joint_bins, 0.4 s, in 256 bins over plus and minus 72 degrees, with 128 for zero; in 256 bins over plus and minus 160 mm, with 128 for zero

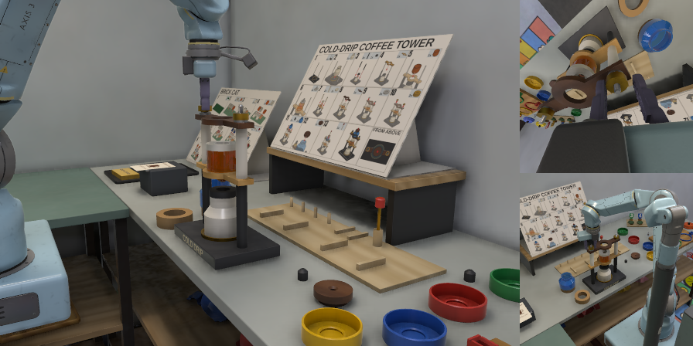R joints 48 27 73 107 -51 79 -148, 483 43 1082, 0 0 -100, 34 94 0, 34. Torso joints 501. Camera 115 -840 1146, 48 85 -21, 87 -49 0

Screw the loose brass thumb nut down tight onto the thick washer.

128 128 128 128 128 128 128 68 128
